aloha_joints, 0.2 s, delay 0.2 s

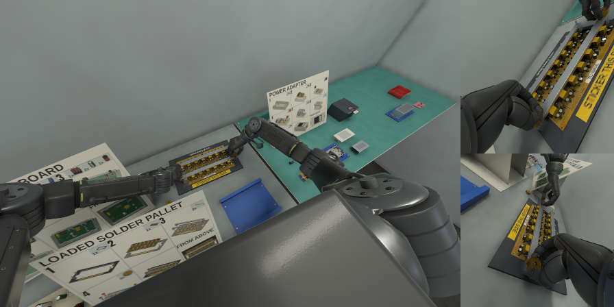R joints 30 36 -36 69 81 -67 -73, 514 -231 847, 0 1 -100, 22 97 1, 17, tips 13 27 103, 20 58 106, 4 56 106, -9 37 47, -18 35 42. L joints 74 26 -122 95 19 -45 95, 497 57 847, 1 -1 -100, -95 32 -1, 0, tips 10 -38 101, 14 -43 102, 5 -48 103, -8 -36 47, -18 -35 43. Torso joints 841. Base. Camera 120 -30 1499, 52 -23 -83, -40 -92 0
[1.289, 0.453, -2.138, 1.654, 0.329, -0.787, 1.662, 0.00, 0.010, -0.038, 0.101, 0.014, -0.043, 0.102, 0.005, -0.048, 0.103, -0.008, -0.036, 0.047, -0.018, -0.035, 0.043, 0.523, 0.626, -0.627, 1.210, 1.419, -1.170, -1.282, 0.21, 0.013, 0.027, 0.103, 0.020, 0.058, 0.106, 0.004, 0.056, 0.106, -0.009, 0.037, 0.047, -0.018, 0.035, 0.042, 0.841, 0.000, 0.000, 0.000]

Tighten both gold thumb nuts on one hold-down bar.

[1.291, 0.460, -2.140, 1.659, 0.331, -0.792, 1.663, 0.00, 0.014, -0.048, 0.097, 0.018, -0.037, 0.101, 0.005, -0.040, 0.101, -0.008, -0.036, 0.047, -0.018, -0.035, 0.043, 0.522, 0.630, -0.627, 1.210, 1.416, -1.169, -1.280, 0.01, 0.018, 0.061, 0.084, 0.017, 0.030, 0.094, 0.004, 0.036, 0.096, -0.009, 0.037, 0.047, -0.018, 0.035, 0.042, 0.841, 0.000, 0.000, 0.000]
